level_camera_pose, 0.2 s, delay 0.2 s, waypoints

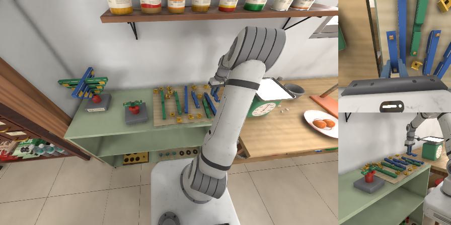R 315 537 602, 1 100 1, -98 1 -17, 19. Base. Camera 610, 0 78 62, 100 0 0
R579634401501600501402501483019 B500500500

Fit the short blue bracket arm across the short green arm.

R556624396500600501401501484000 B499500500
